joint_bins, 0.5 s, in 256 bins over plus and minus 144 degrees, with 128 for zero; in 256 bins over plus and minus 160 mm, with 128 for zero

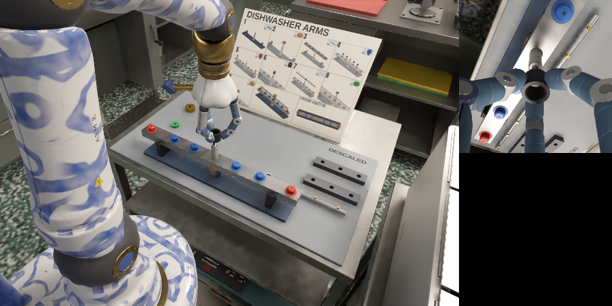R joints -1 1 3 118 -1 61 5, 401 23 156, 0 -1 -100, 100 0 0, 19, tips 0 -17 146, 15 9 146, -16 8 146. Torso joints 518. Base. Camera -49 -270 598, 64 36 -68, 51 -86 3

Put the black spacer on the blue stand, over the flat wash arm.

128 131 128 132 128 121 128 8 128 128 128 128 128 128 128 128 128 128 128 128 128
